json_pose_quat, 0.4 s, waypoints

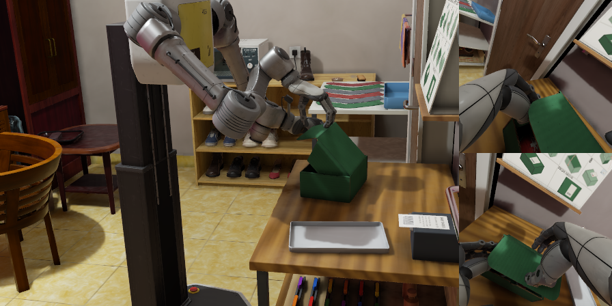R 506 48 214, 7 9 -99, 100 -2 7, 55, tips 13 15 134, 25 86 135, 6 86 136, -12 86 131. L 527 147 129, 84 -28 -45, -26 -96 11, 0, tips 17 -40 134, 25 -55 135, 6 -57 134, -11 -53 131. Base. Camera 1005 -1644 673, -41 86 -30, 91 42 -5
{"right": {"position": [0.506, 0.048, 0.214], "rotation": [0.006, -0.712, -0.700, -0.055], "gripper": 0.055, "thumb": [0.013, 0.015, 0.134], "index": [0.025, 0.086, 0.135], "middle": [0.006, 0.086, 0.136], "ring": [-0.012, 0.086, 0.131]}, "left": {"position": [0.527, 0.147, 0.129], "rotation": [0.117, 0.849, -0.083, 0.509], "gripper": 0.000, "thumb": [0.017, -0.040, 0.134], "index": [0.025, -0.055, 0.135], "middle": [0.006, -0.057, 0.134], "ring": [-0.011, -0.053, 0.131]}, "base": [0.000, 0.000, 0.000]}

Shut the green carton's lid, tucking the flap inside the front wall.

{"right": {"position": [0.510, 0.043, 0.204], "rotation": [0.002, -0.713, -0.698, -0.062]}, "left": {"position": [0.527, 0.147, 0.128], "rotation": [0.117, 0.850, -0.083, 0.507], "thumb": [0.017, -0.054, 0.130], "index": [0.024, -0.048, 0.133], "middle": [0.006, -0.056, 0.133], "ring": [-0.011, -0.052, 0.130]}}
